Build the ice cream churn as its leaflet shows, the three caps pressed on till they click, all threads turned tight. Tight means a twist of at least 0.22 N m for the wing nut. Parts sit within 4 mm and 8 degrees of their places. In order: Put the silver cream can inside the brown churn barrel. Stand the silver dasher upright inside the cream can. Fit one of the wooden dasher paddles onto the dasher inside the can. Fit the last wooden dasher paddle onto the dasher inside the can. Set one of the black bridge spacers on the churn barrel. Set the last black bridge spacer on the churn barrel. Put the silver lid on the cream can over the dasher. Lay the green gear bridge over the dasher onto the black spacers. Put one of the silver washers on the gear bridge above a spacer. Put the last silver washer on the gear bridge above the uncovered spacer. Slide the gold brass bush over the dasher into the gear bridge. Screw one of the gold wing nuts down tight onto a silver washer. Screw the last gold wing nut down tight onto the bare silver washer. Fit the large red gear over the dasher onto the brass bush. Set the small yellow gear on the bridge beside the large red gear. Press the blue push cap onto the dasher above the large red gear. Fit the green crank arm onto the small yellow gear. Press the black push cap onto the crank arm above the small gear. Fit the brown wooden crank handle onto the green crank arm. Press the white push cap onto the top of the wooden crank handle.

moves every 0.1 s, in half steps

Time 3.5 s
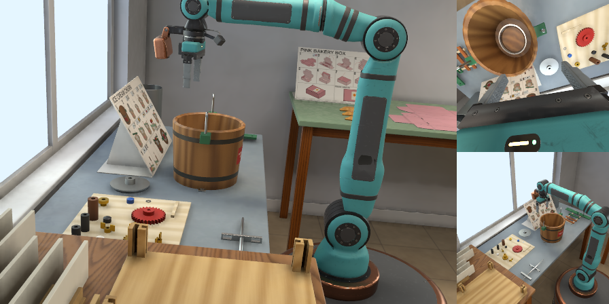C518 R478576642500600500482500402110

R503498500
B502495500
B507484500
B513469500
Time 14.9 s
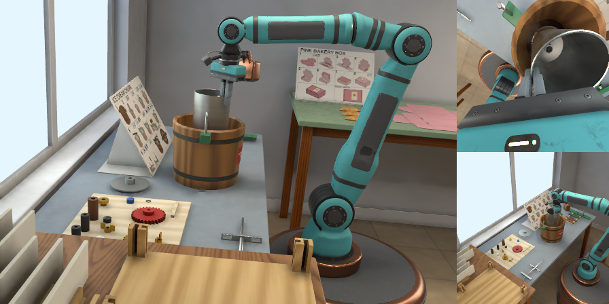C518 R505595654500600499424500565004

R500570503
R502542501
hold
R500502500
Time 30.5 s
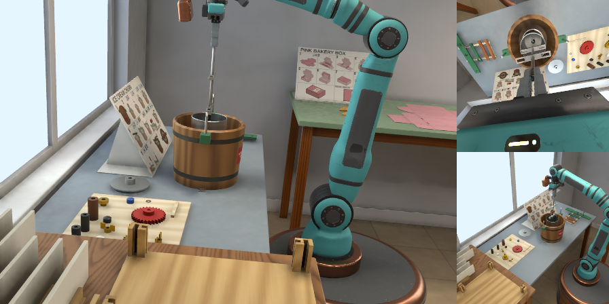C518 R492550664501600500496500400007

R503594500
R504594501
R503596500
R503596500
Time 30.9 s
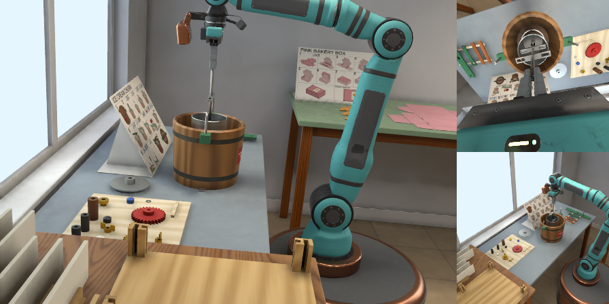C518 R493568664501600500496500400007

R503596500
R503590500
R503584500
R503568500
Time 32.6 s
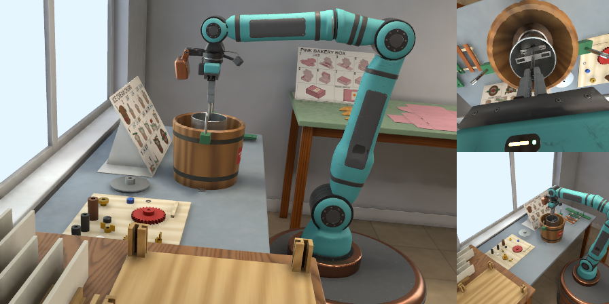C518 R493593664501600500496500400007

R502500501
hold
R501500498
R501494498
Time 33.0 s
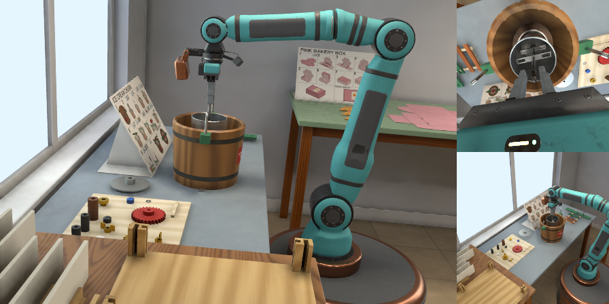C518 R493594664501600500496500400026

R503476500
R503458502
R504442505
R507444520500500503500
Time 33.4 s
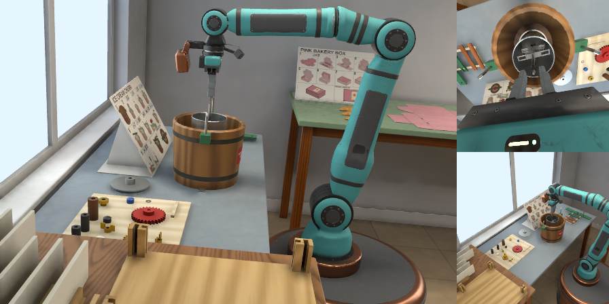C518 R493586665501600500496500400026

R515462551499502504500
R525488583501502506500
R533514614501502508500
R537534632502502511500
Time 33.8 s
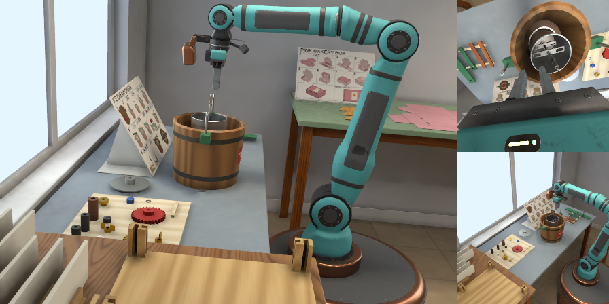C518 R497585680496600500495500400026

R541548640503502512500
R541558640503502512500
R538566637502502514500
R537572635504502515500
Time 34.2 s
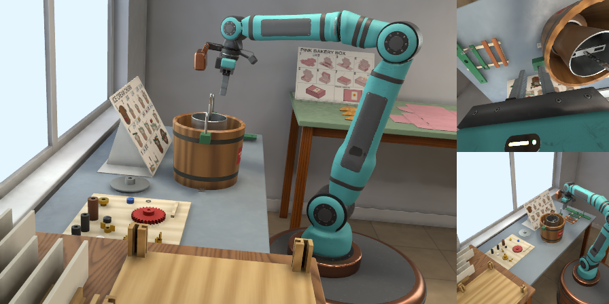C518 R503596705488599500494499400026

R536576633504502515500
R536580629504502515500
R534586625504502515500
R534592622504502515500
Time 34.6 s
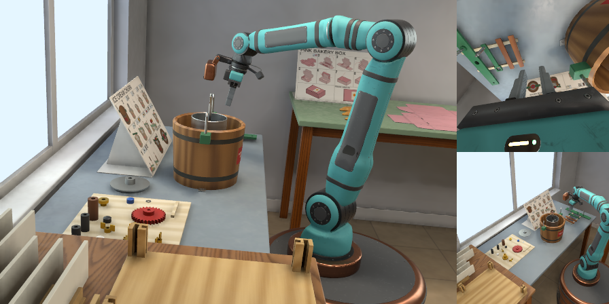C518 R509610728478598501492500400026

R532600618504504515500
R531606610504504515500
R528614600502502514500
R524616585502502511500
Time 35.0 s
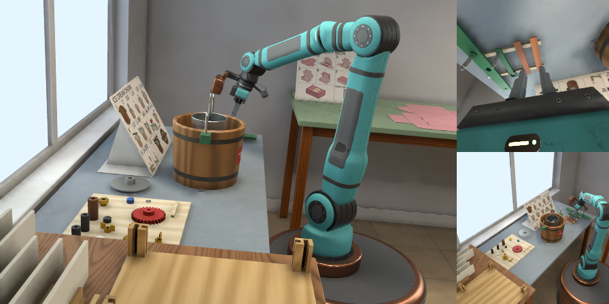C518 R514630747470595502491499400026

R518612563503502510500
R513598540
R507574520
R504550508502500501500
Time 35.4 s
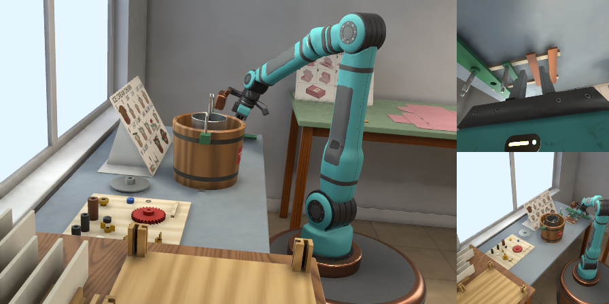C518 R516646755466594503490500400026

R502524501
hold
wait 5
R500498497
hold
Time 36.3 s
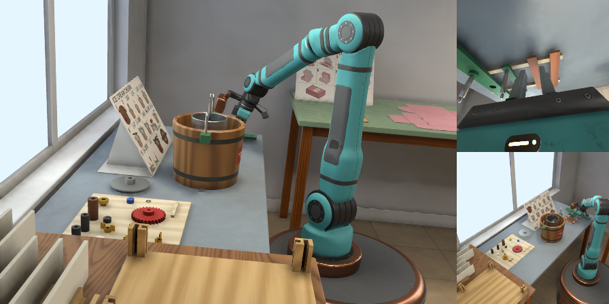C518 R516648755466594503490500400026

hold
hold
R502496497500500500508
hold
hold
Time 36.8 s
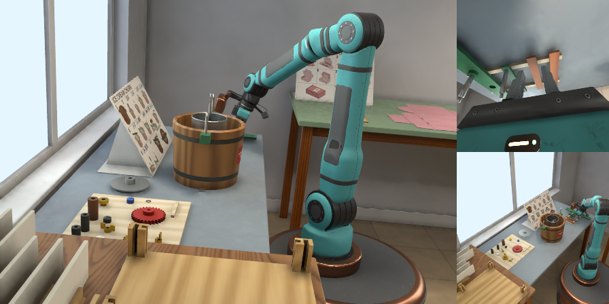C518 R516648754466594503490500400034

R501498498
R501502498
R500512497
R500524497
R498534496
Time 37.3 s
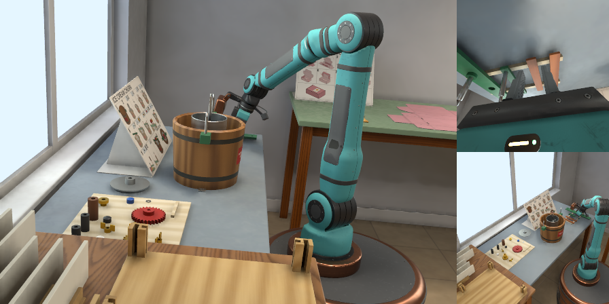C518 R516650754466594503490500400034

R500538497
R500532497502502501500
R501522498
hold
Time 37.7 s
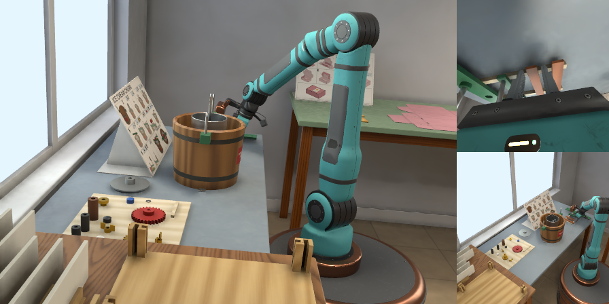C518 R515657754466594504489500401034

hold
hold
R501498498500500500486
hold
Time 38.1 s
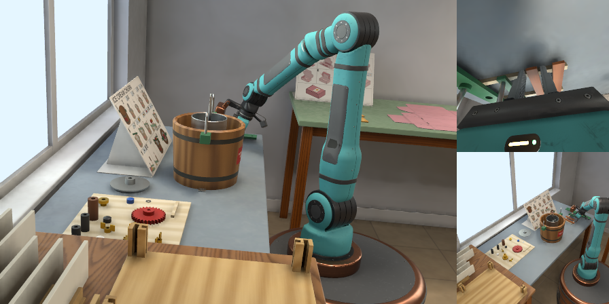C518 R515657754466594504489501401021

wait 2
R501496498
R502484497
R502466497500498500500
R509438484502492497500
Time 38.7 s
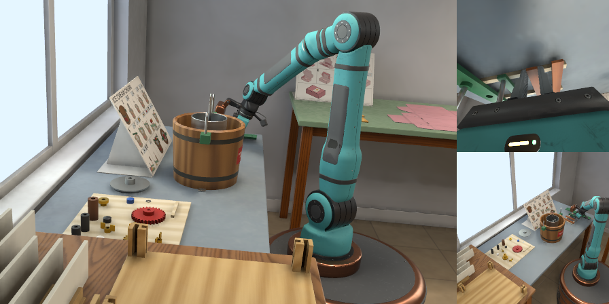C518 R515655754466594504490500401021

R518416469507486490500
R530400443510476483500
R541392424512468477500
R549392410513462470500
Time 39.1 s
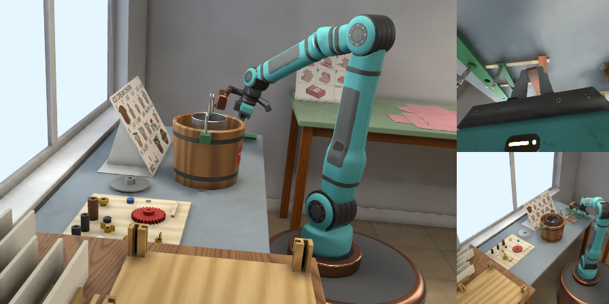C518 R520639746474596505503506400021

R555396402512456467500
R556400397511454466500
R559402394509452464500
R559404394506452465500
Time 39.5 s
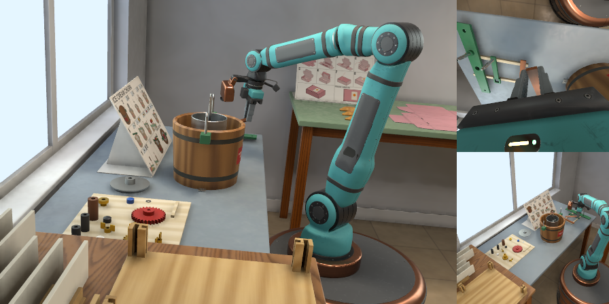C518 R529621728492599508532510406021

R560408392503456465500
R555414399500462470500
R549424407499470474500
R538440426499478482500
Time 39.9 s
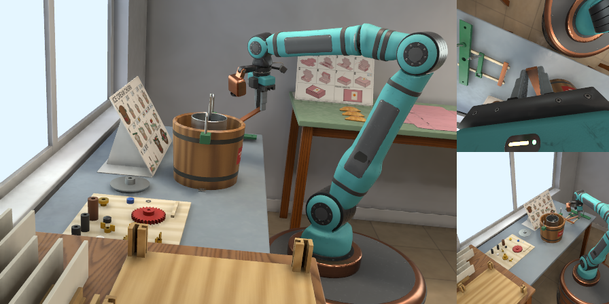C518 R539606710509599511555504417021

R527458443498486489500
R505474459498492493500
R488488469
R477484478495498504500
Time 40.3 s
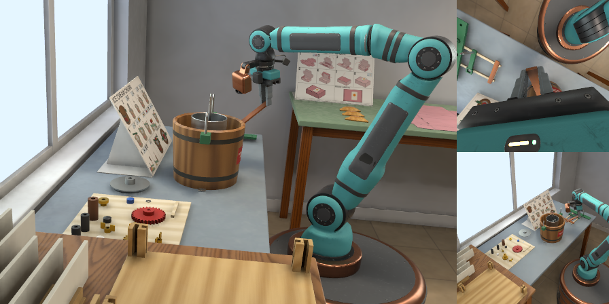C518 R541600701514598511561500421021

R475472479489500514500
R466448472481500526500
R451432462472500534500
R435426450467500541500
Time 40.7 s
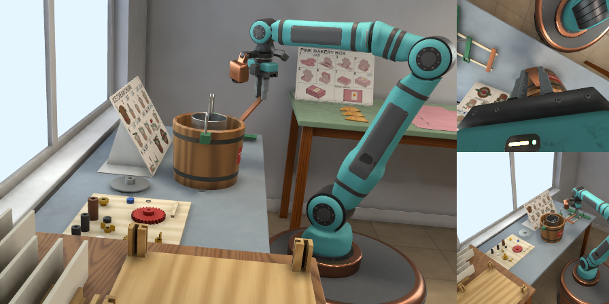C518 R535592696501600501561500421022

R424430441465500544500
R421444439467500545500
R424460441469500542500
R440476453476500532500
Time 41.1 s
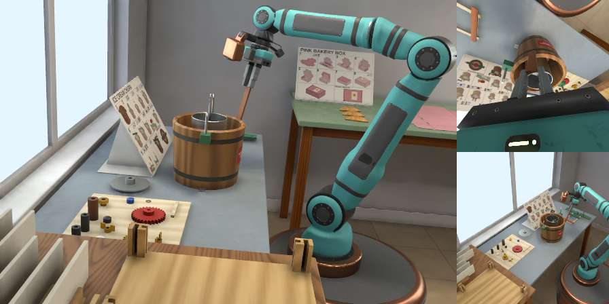C518 R521582686476595482561500421022

R456488465483500523500
R475494479489500514500
hold
hold
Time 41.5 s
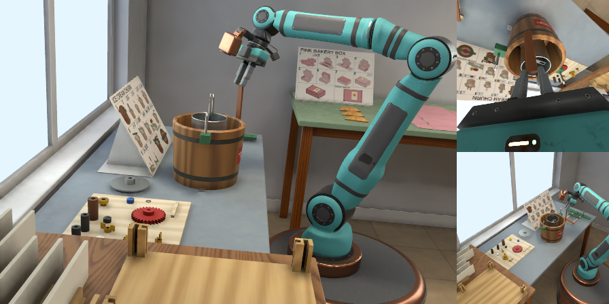C518 R515580681466590474561500421022

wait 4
R502500501
hold
hold
hold
R508492503500500500490
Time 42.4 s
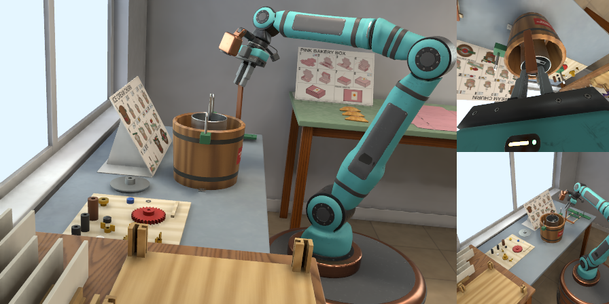C518 R515581681466590474561500421021

R516484505500502500490
R529470494501508498490
R539460477501514498500
R547454450501522498500
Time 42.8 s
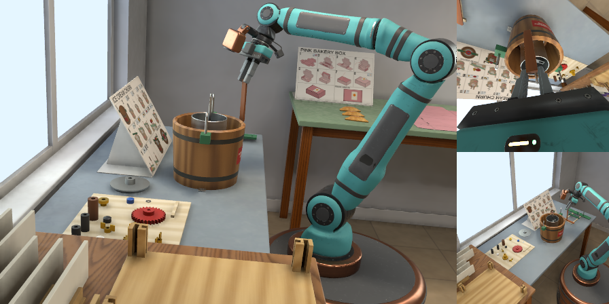C518 R519577681465591476558500418021

R547452430501530498500
R524458423501534498500
R496466428500534500500
R462474437500534500500
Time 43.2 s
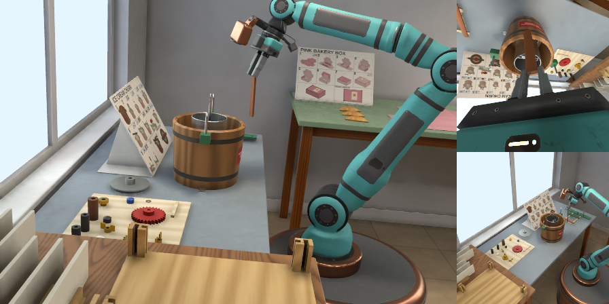C518 R524569668463591484541501409021

R435480447499538502500
R416484453499540502500
R397488458499542504500
R385490464498542506500
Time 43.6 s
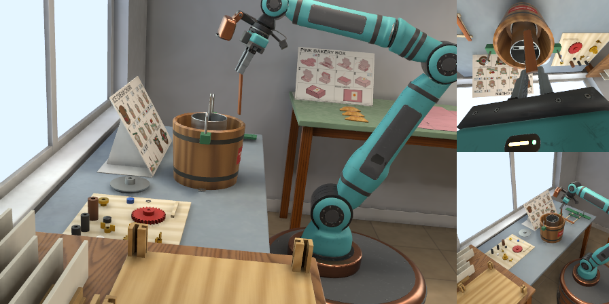C518 R511566659459591494517501401021

R387494471498538506500
R403498480499528504500
R431502489499518504500
R458508493500510503500
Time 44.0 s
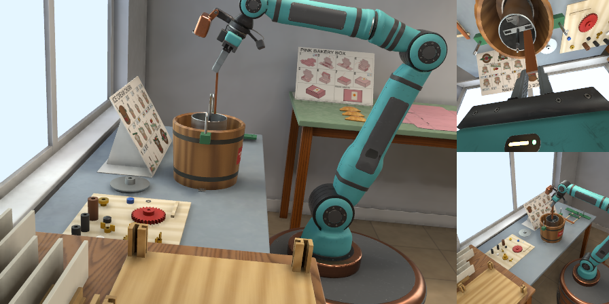C518 R493566655457590501498501400021

R480506497
hold
R500500500
hold
hold
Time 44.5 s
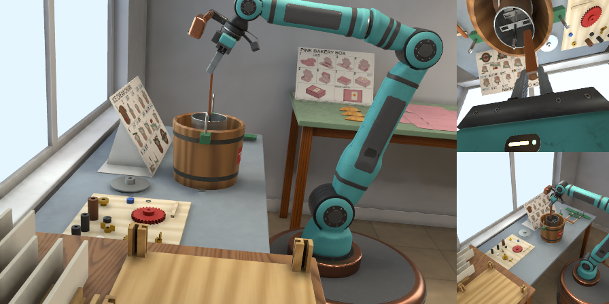C518 R490567655456590502496501400021

hold
hold
hold
R504496501
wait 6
R501514498
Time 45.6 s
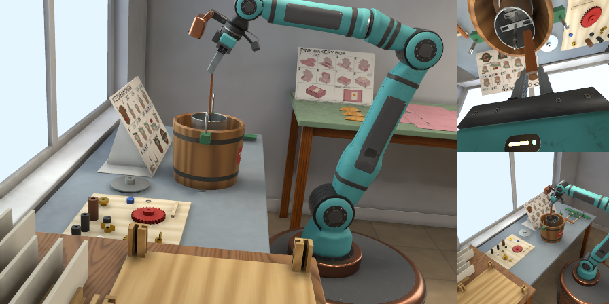C518 R490567655456590502496501400021

R501534498499500502500
R502554501
R502562501
R502556501499500502500
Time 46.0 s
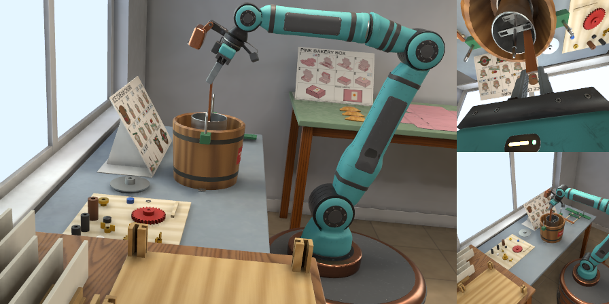C518 R490577655456590502496500400021

R503544500
R503530500
R503520500
R500510500
